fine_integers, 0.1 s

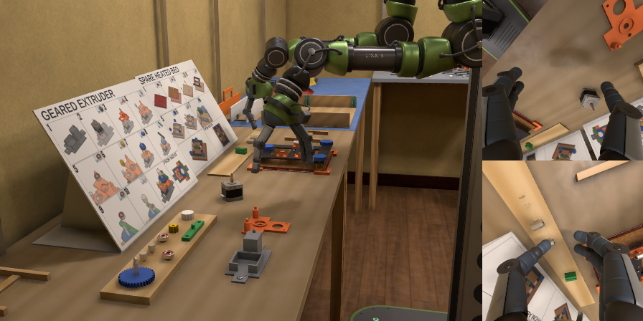R 532 -167 66, -6 2 -100, -94 33 7, 35, tips 0 -27 146, 12 25 146, -12 25 147. L 370 327 97, 0 0 -100, 71 71 0, 122, tips 0 70 146, 12 -69 147, -12 -69 147. Base. Camera 146 1482 444, 26 -93 -28, -97 -26 -2
53235,-16736,6597,17971,-25304,-838,3476,0,-2682,14567,1152,2525,14647,-1151,2483,14654,37000,32745,9701,12000,28983,20,12155,0,7002,14578,1152,-6864,14697,-1152,-6860,14678,0,0,0

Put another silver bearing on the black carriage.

56519,-19239,6413,18141,-25356,-573,3462,0,-2651,14561,1152,2539,14642,-1151,2431,14658,36960,32745,9674,12001,28983,33,12149,0,6996,14583,1151,-6930,14705,-1152,-6928,14685,-18,18,6
